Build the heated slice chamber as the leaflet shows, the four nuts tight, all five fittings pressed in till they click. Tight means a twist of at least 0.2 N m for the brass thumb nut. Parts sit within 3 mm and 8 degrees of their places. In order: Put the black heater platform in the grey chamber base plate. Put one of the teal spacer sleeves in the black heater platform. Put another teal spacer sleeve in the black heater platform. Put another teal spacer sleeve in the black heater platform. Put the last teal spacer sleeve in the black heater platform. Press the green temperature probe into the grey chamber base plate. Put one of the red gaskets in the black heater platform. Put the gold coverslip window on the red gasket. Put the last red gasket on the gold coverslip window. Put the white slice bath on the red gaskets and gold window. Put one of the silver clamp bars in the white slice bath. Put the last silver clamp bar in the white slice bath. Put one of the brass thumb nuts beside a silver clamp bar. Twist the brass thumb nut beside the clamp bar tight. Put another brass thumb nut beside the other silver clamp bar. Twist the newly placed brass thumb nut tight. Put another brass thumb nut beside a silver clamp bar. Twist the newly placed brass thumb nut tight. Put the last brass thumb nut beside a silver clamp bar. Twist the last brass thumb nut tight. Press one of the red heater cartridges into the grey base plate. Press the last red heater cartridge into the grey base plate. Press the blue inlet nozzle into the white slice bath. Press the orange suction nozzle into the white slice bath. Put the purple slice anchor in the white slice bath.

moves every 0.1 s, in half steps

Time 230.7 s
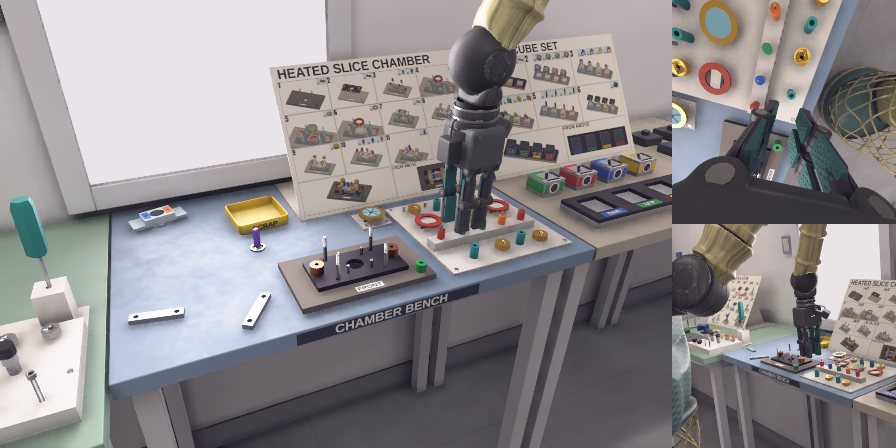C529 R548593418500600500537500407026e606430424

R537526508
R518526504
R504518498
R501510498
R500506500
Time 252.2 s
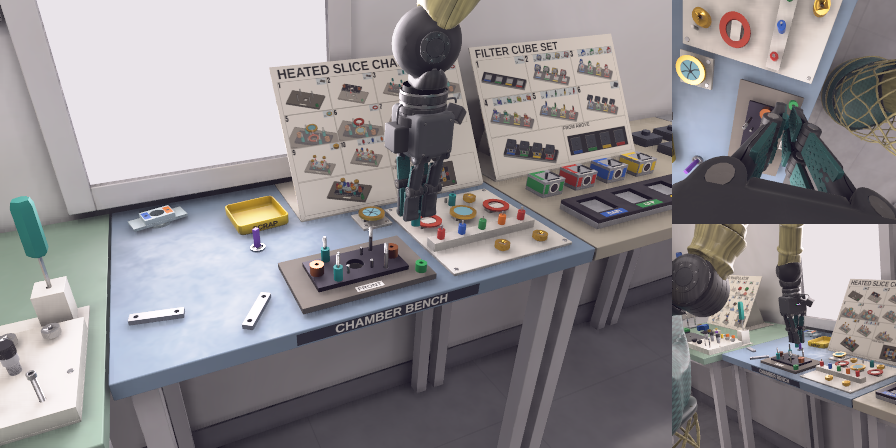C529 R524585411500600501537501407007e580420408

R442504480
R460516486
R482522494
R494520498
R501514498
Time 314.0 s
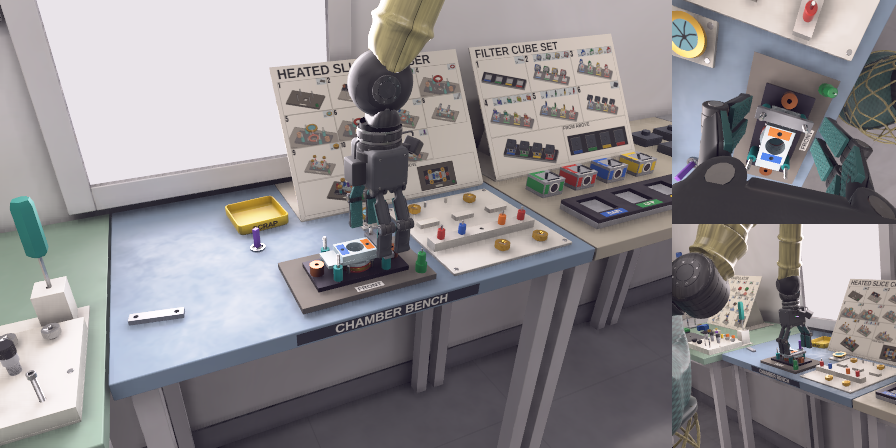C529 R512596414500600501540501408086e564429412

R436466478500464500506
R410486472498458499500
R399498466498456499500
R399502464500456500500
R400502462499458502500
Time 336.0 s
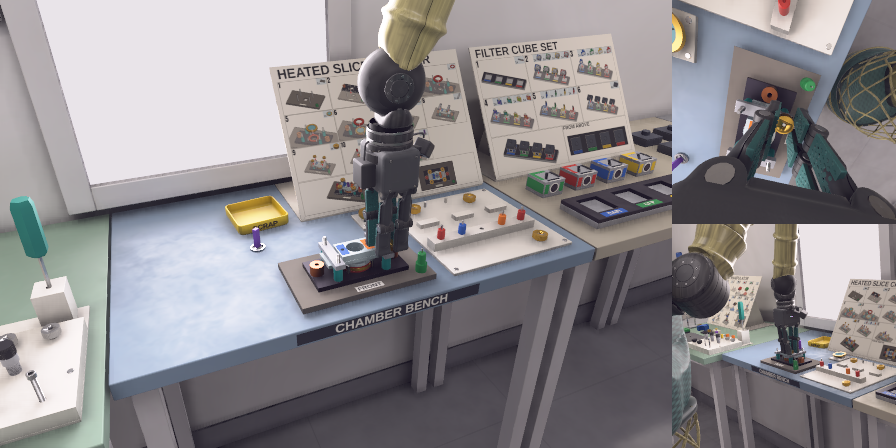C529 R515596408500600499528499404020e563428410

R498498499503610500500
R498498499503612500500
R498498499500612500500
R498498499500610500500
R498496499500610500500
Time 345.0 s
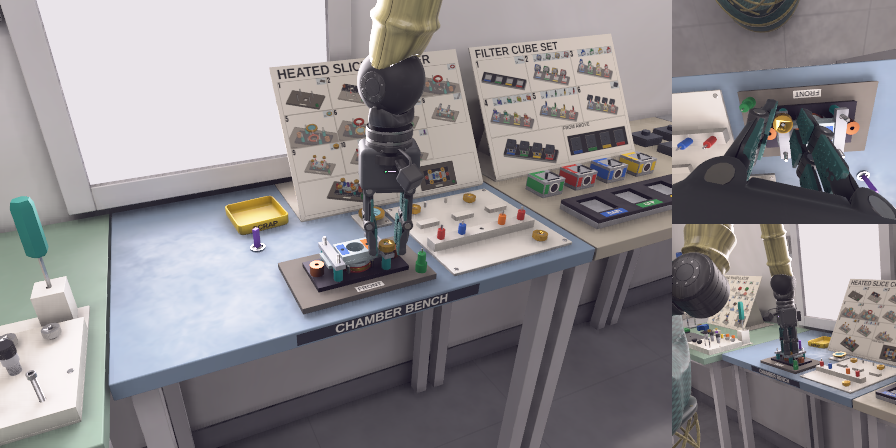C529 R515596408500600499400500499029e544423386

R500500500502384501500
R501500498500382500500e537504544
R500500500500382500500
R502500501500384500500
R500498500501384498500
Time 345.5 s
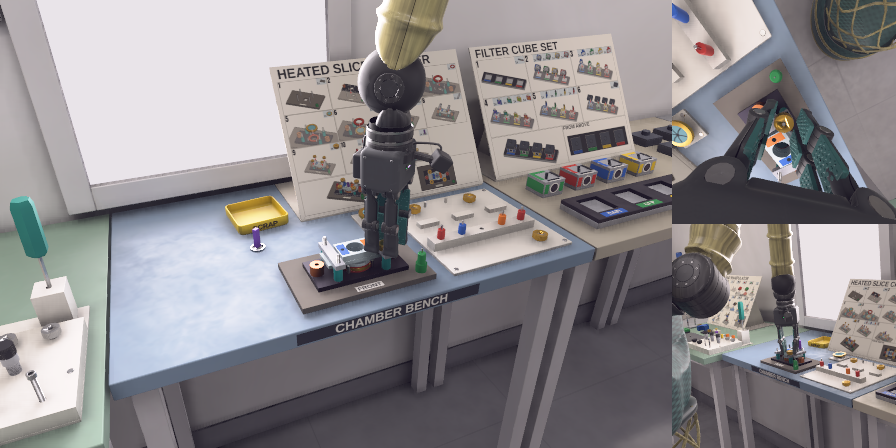C529 R515596408500600499466499406029e553424398

R500498500501384498500e545512553
R500500497500382500500
R502502501499382502500
R502500501500384500500
R498500499500384500500
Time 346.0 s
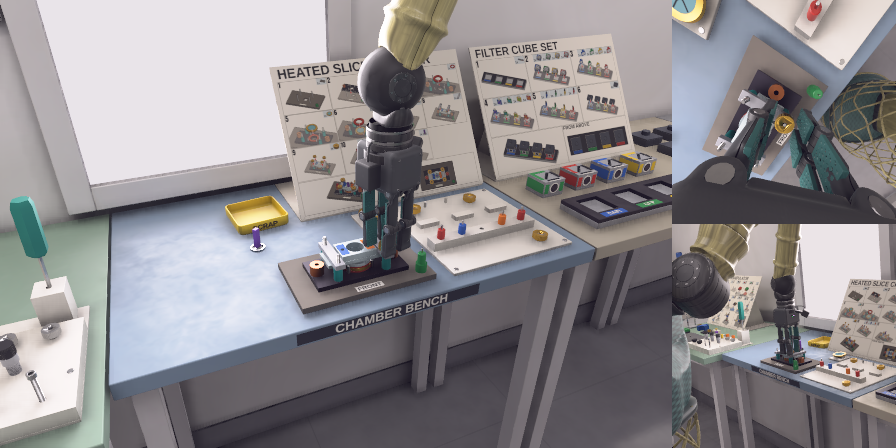C529 R515596408500600500568500427029e567430414

R500500497500382500500
R501500498500390500471e560542565
R500500500500432500500
R500500500500476500500
hold
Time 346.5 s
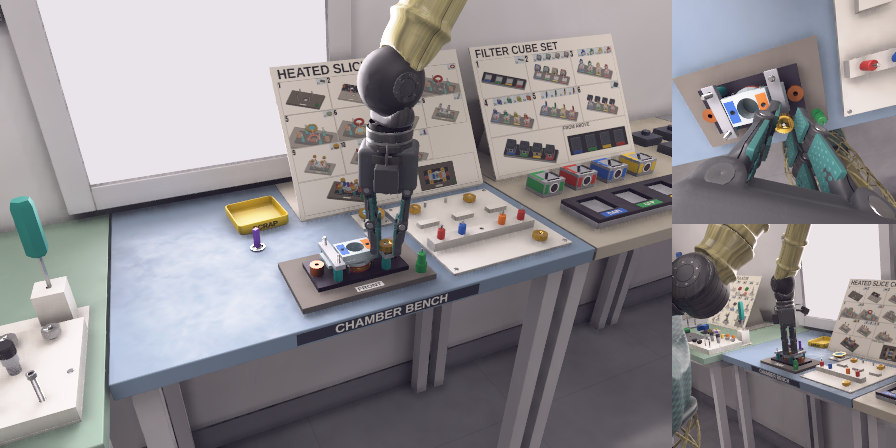C529 R515596408500600500599500483020e579438427

R498500499500510500500
R498500499500548500500
R498500499500588500500
R498500499502608501500e444460438
R498500499502612501500
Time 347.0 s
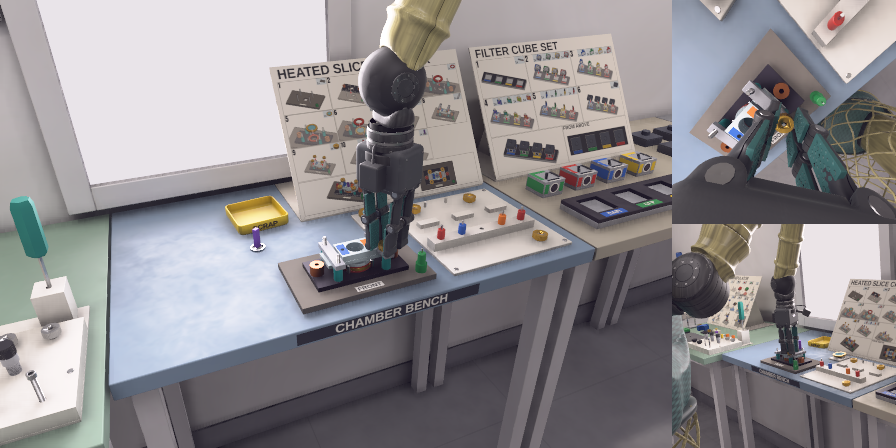C529 R515596408500600500569500427020e571432419

R498498499500614500500
R498498499501614498500
R498498499501612498500
R498498499501612498500
R498498499500612500500
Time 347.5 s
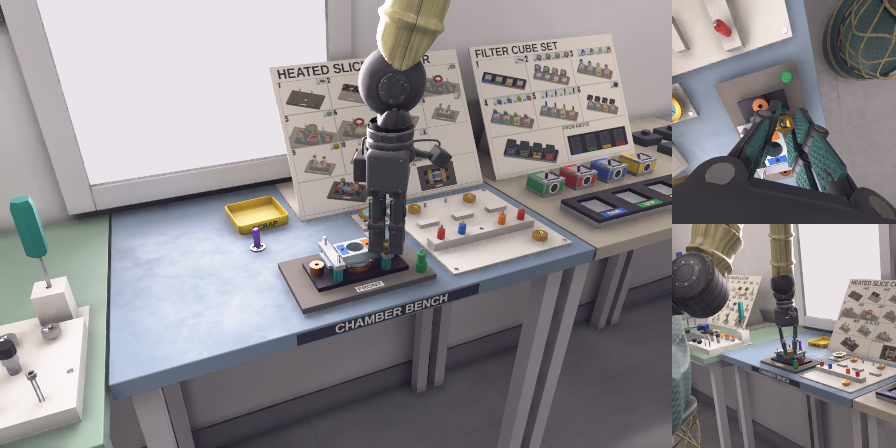C529 R515596408500600500470499404020e556425401

R498498499500612500500
R498498499500610500500
R498498499500610500500
R498498499500610500500
R497498498500610500500
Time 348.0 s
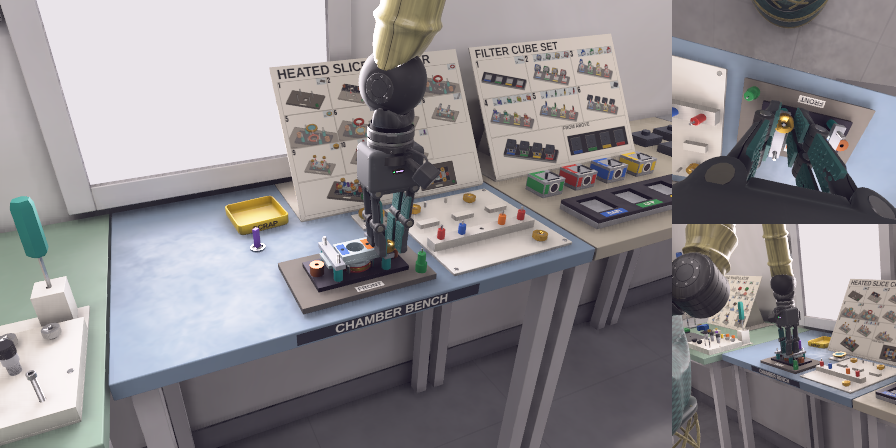C529 R515596408500600500403499477020e546423389

R497498498500610500500
R497498498498610499500e475500467
R497498498498612499500
R497498498500612500500
R497496498500610500500
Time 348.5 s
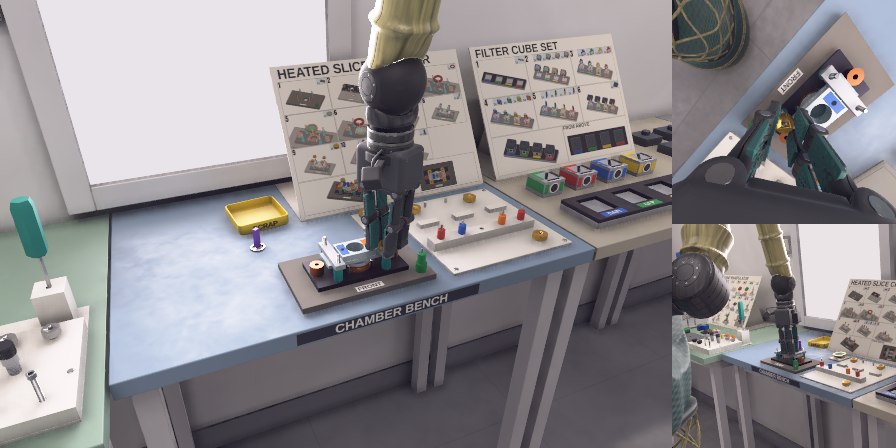C529 R515596408500600500424500565020e539424380

R497496498500610500500
R496496499500610500500
R496496499500610500500e463508450
R496496499500610500500
R496496499500602500500
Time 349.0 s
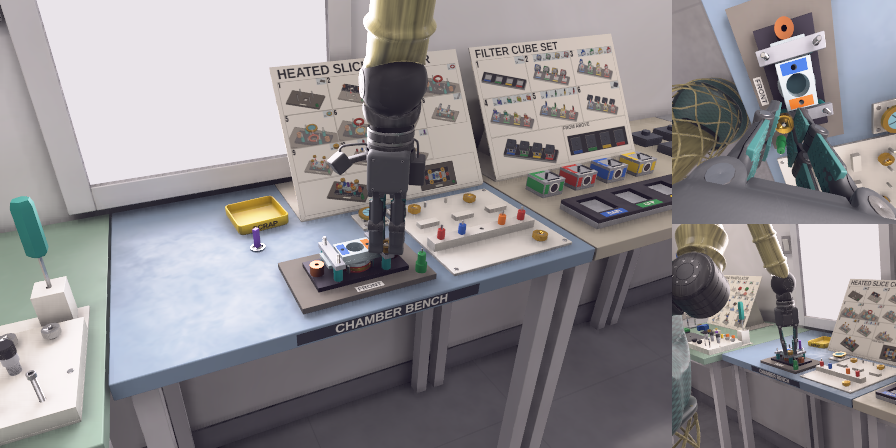C529 R516596408500600500527500596020e529426367

R494496498500564500500
R494496498500524500500
hold
R496496499
R496496499499502502500
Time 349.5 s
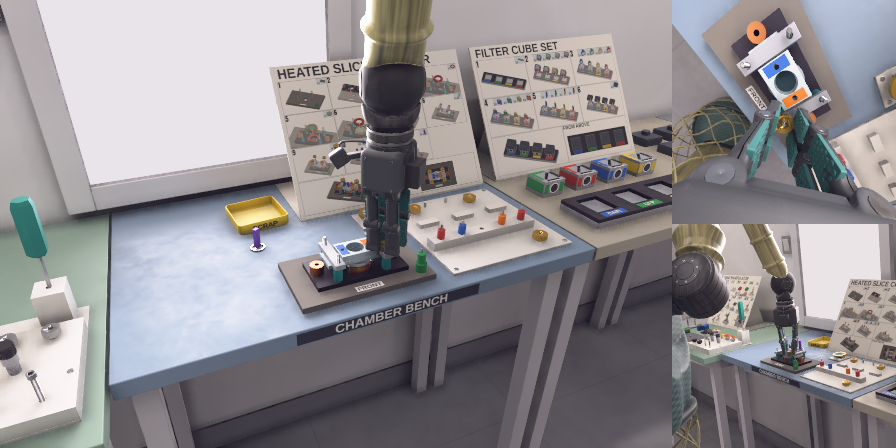C529 R516597408501600500546500589020e525428361

R496496499499520502500
R496496499499536502500
R494496498502528501500
hold
hold
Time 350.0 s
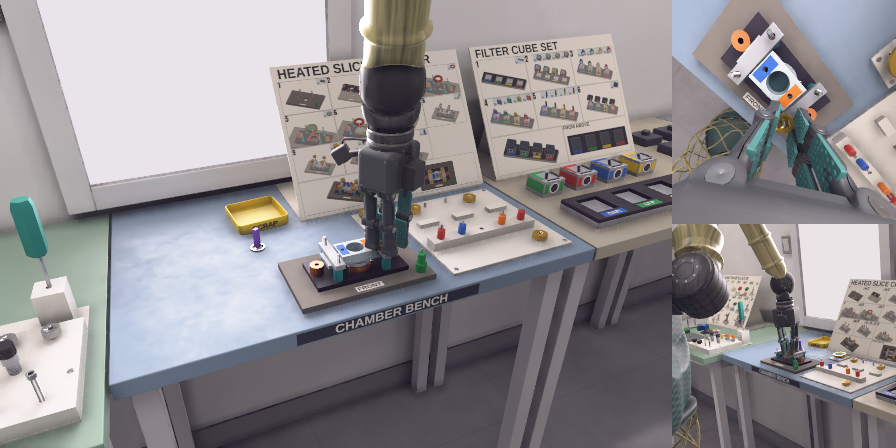C529 R516596408500600500562499579020e522429358

R496496499499520502500
R496496499499538502500
R494496498499528502500
hold
R494496498499502502500
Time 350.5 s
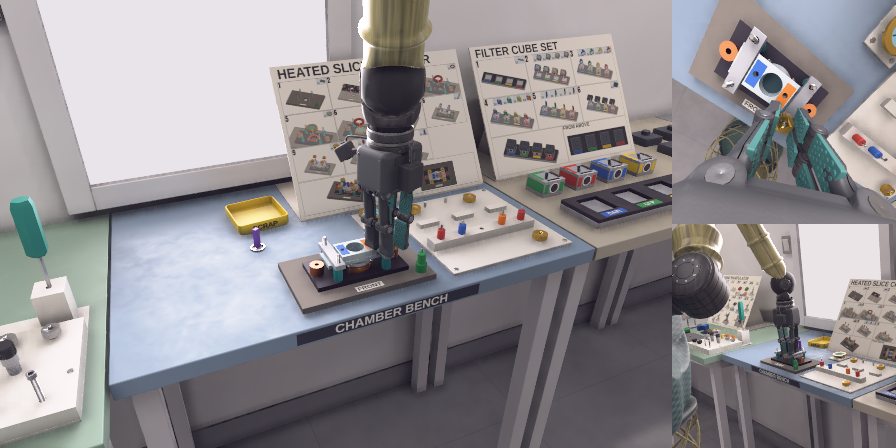C529 R516596408500600500575500566020e520431355

hold
hold
R494496498499522502500
R494496498499540502500
R494496498502530501500
hold
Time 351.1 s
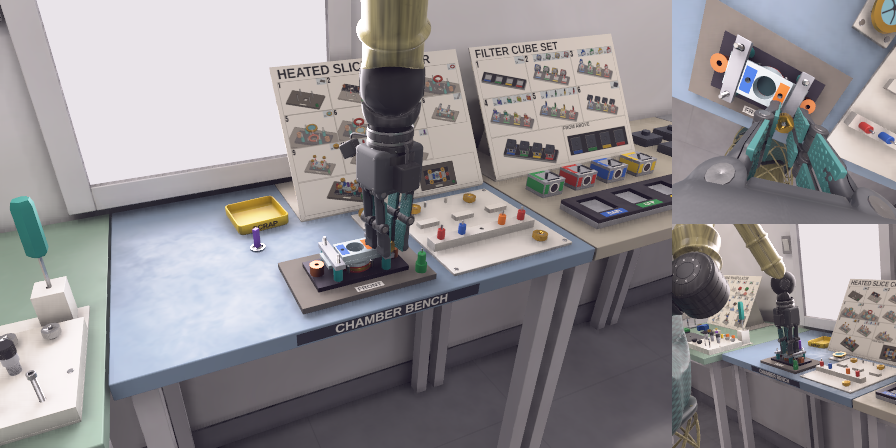C529 R516596408501600500586499551020e517432351

R494496498499502502500
hold
hold
R494498498499530502500e503498502
R494498498499556502500e501500498
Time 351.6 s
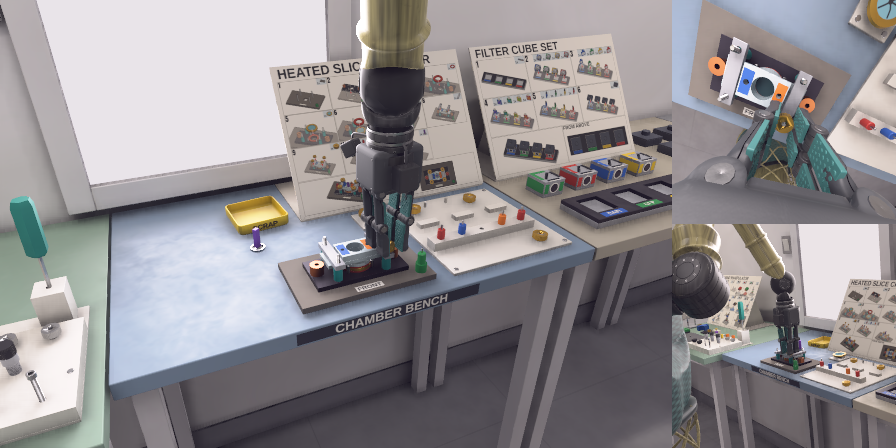C529 R516596408501600500590499543020e517433350

R494498498499544502500
hold
hold
hold
R494498498499502502511
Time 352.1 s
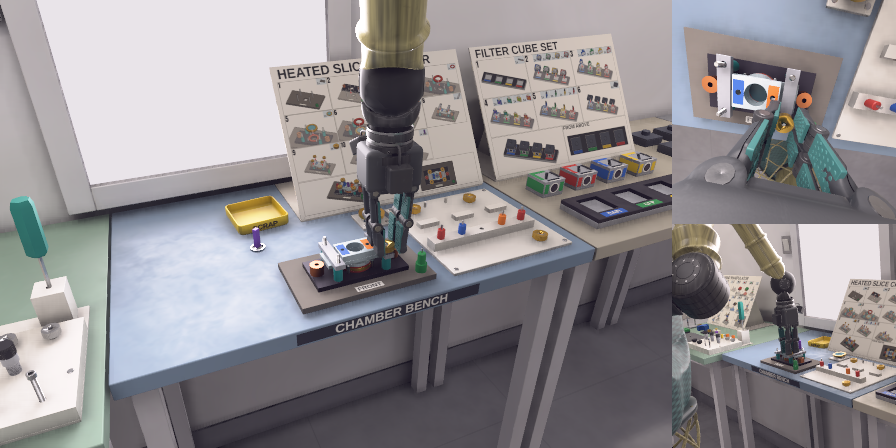C529 R516596408501600500597499525021e516433349

hold
hold
hold
hold
hold
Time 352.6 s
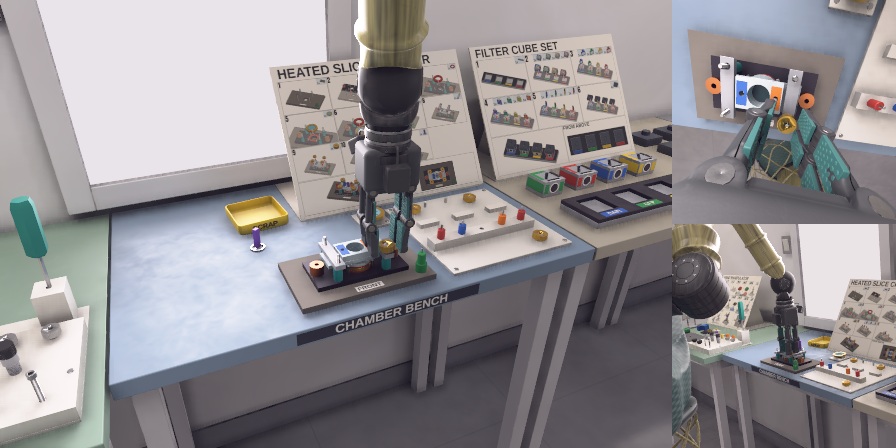C529 R515596408500600499597500525032e516433349

hold
hold
Re512490517
Re522484530
Re524482531
R500494500e521484522
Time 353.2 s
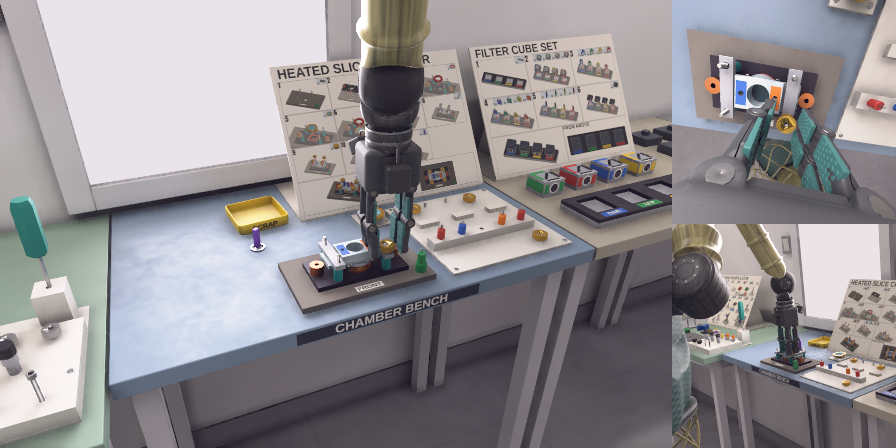C529 R515596408500600499597500525032e520431354

R500474500e510484480
R503454502500494500500e510480455
R516450518500468500500
R533460539500440500504
R545484559500424500500
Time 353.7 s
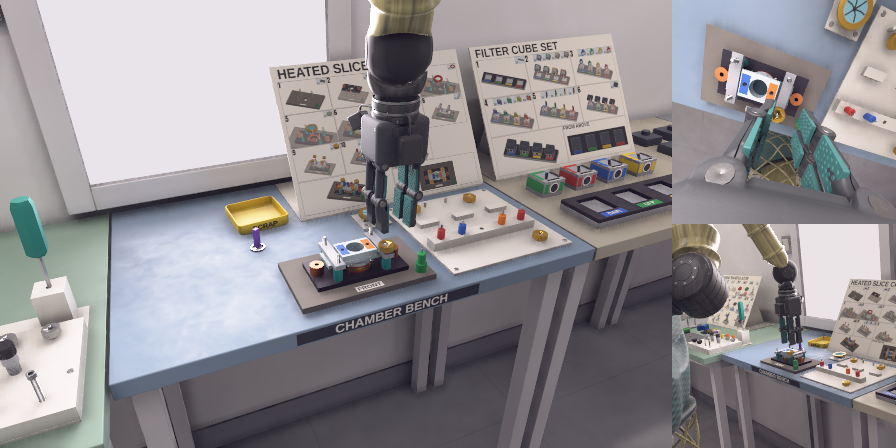C529 R518586412500600500589500546036e528424354

R550500565500418500500
R552508564500416500500
R552510564501416498500
R552510566501416498500
R552510566500416500500e575500595
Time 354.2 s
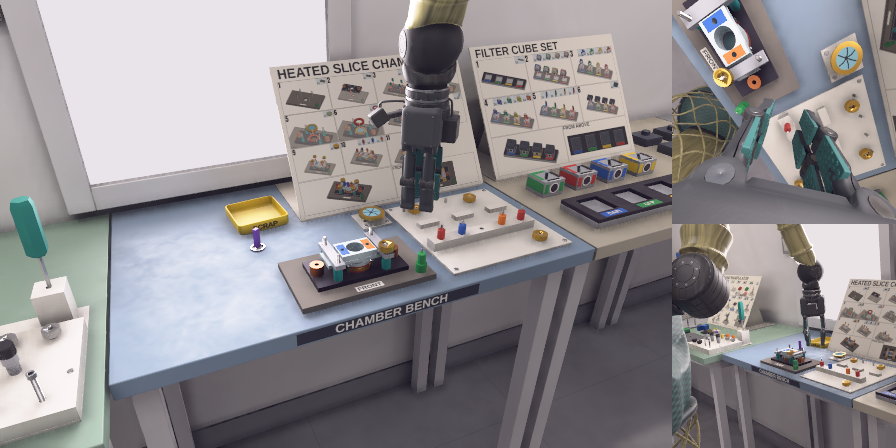C529 R532588430500600499530501595036e546420383

R550510565502416501500e579502590
R553510565503418500500e574508581
R552510564501418498500
R550510565501416498500
R550510565501416498500
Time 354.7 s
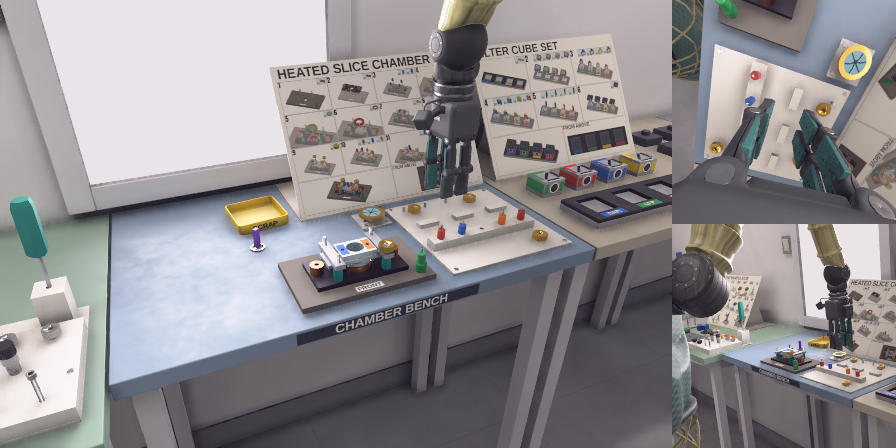C529 R546591448500600499454501589036e567422405

R553510565500418500500
R552510564500418500500
R552512564502418501500
R549516561503422500500e586530555
R544522555501428498500e579534552
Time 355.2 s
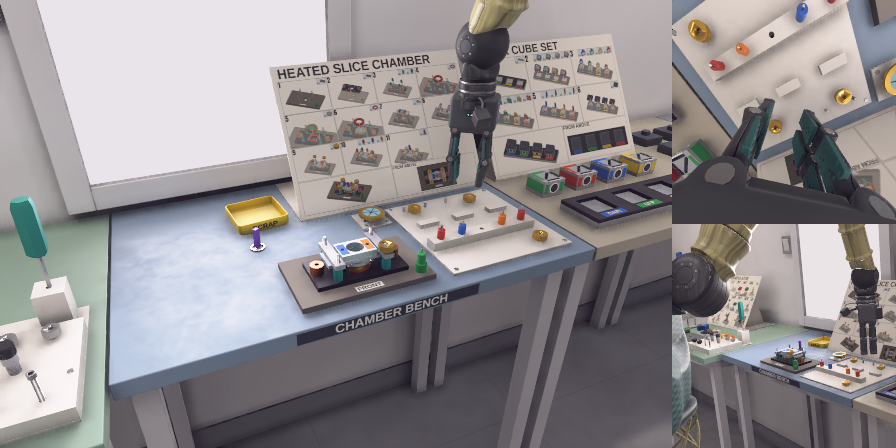C529 R560595465500600500405500531036e591429422

R529528538501440498500e551534542
R515532520502456501500e525530533
R503526505502476501500e504520518
R500514500501492498500e493512509
R498506499
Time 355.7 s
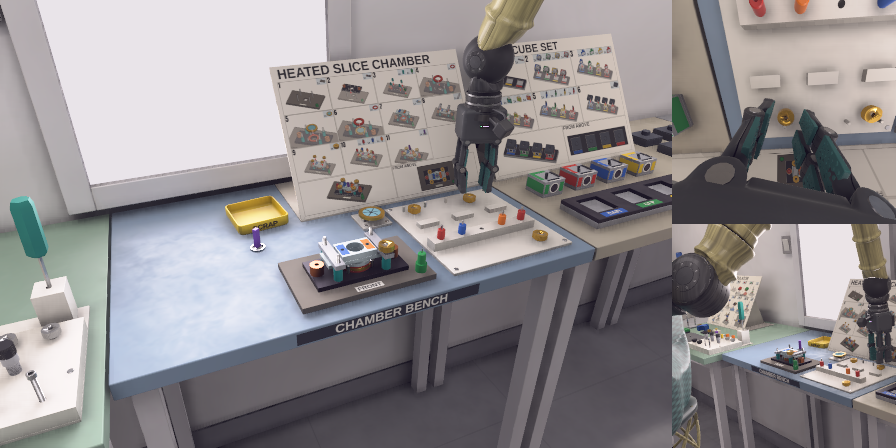C529 R564602471500600500400500497036e598436430

hold
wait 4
R500498497
hold
hold
hold
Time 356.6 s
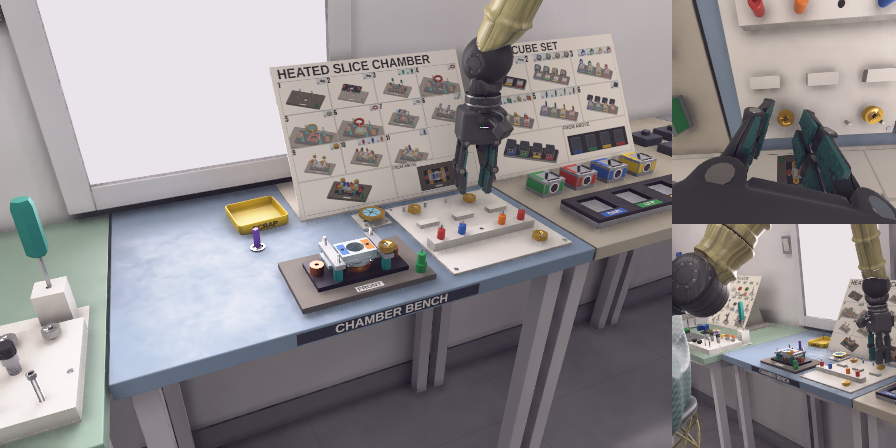C529 R564602471501600500400501498036e598436430

R497514500502500501500
R494528501
R494530501
R500520500
R501508498
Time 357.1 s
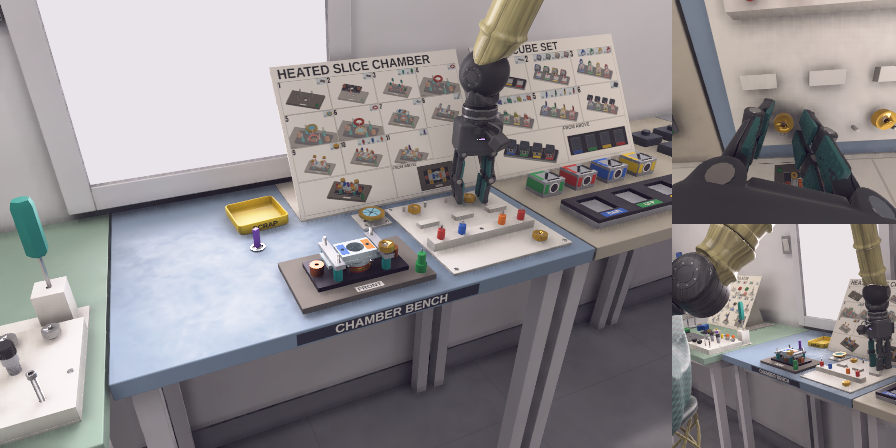C529 R563607471500600500400500498036e595439433

hold
hold
R500500500500500500464
hold
hold
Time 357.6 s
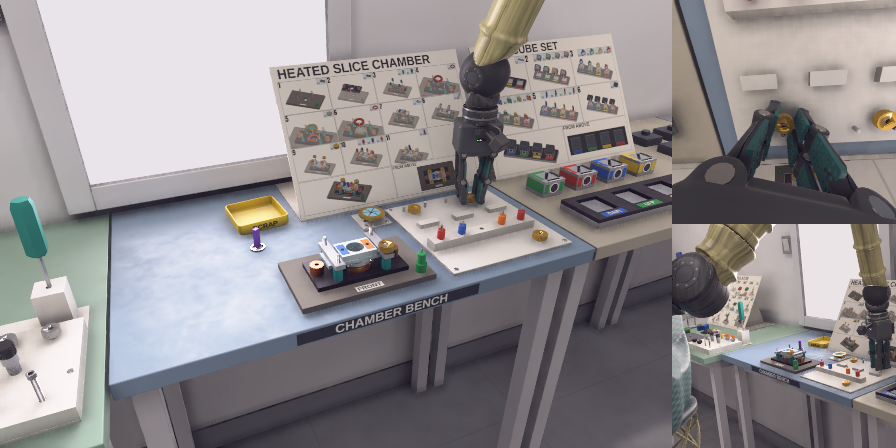C529 R563608471500600500400500498021e595440433

hold
hold
hold
R500478497
R500456497502496501500
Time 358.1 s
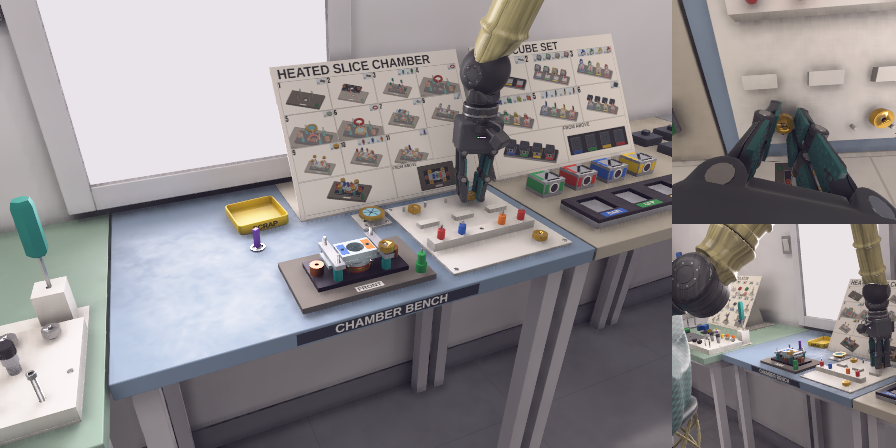C529 R563606471500600500400500498020e595439432

R493442492500478500500
R482442484500458500500
R467458474500436500500e535480484
R454474464500420497500e529494495
R448484459500414497500
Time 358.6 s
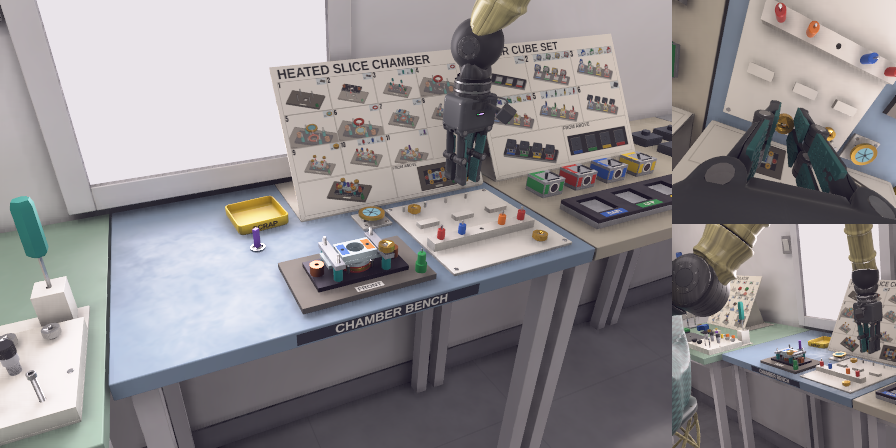C529 R555594465500600501416501446020e603432427

R447490458500414500500
R447492458500414500500
R447492458500414500500e519518518
R447492458500414500500e524522521
R448492456500414500500
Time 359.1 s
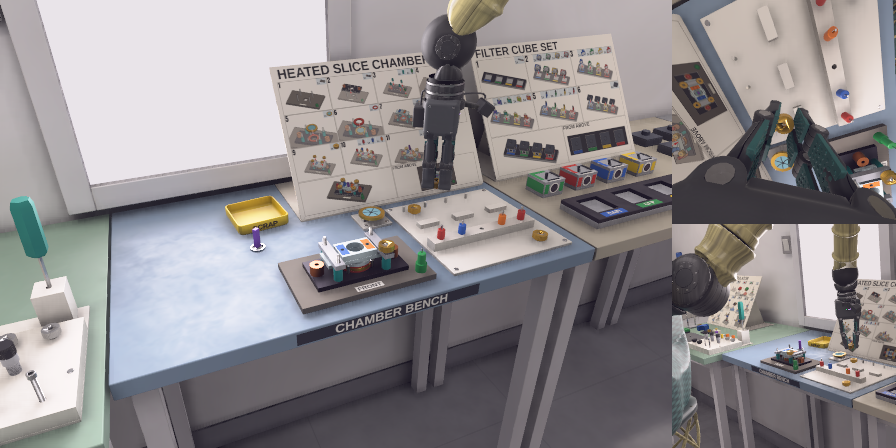C529 R541592454500600501481501402020e607435430

R448492456498414499500
R445492457498414499500
R447492458499414502500e510532526
R448492456499414502500e509534527
R448492456500414500500e499534527
